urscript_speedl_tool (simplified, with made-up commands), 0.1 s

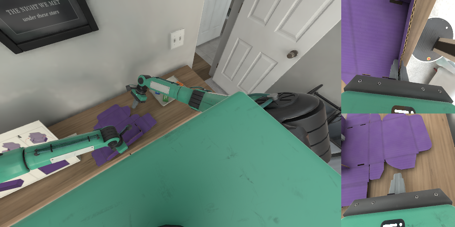R -256 740 467, -48 78 -42, -65 0 76, 0. L -270 749 186, 2 100 1, 65 -1 -76, 3. Base. Camera 766, 0 87 48, 100 0 0

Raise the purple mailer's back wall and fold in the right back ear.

right: speedl(in_tool([0.038, 0.002, 0.045, 0.02, 0.12, 0.00]), a=5)
right: rq_move(255)
left: speedl(in_tool([-0.012, 0.000, -0.064, 0.00, 0.53, 0.01]), a=5)
left: rq_move(255)
set_base([0.000, 0.000, 0.00])
